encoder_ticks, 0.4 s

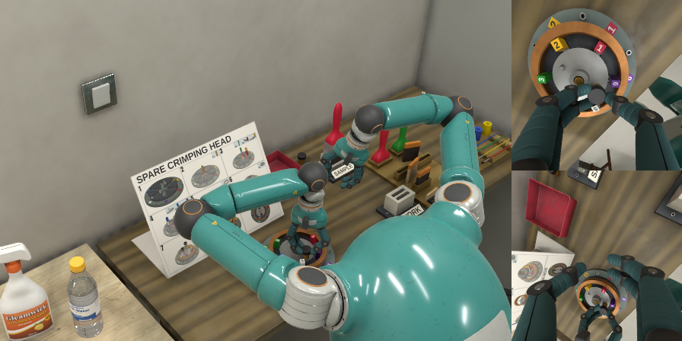R joints 110 76 -49 134 95 -97 -127, 427 -161 965, 31 6 -95, -80 -52 -29, 30, tips 0 -24 145, 12 23 147, -12 23 146. L joints 114 42 -66 125 -84 96 -38, 341 11 868, 0 1 -100, -83 -55 0, 16, tips 0 19 145, 12 -15 146, -12 -13 145. Torso joints 361. Base. Camera -616 921 2172, 62 -48 -63, -60 -80 2
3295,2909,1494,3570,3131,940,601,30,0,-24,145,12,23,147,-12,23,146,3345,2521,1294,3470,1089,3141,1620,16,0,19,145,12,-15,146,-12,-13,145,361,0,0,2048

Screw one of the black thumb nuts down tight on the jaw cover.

3295,2909,1494,3570,3132,940,600,30,0,-25,145,12,23,147,-12,23,146,3345,2523,1294,3467,1093,3138,1503,1,0,-9,131,12,11,133,-12,8,136,360,0,0,2048
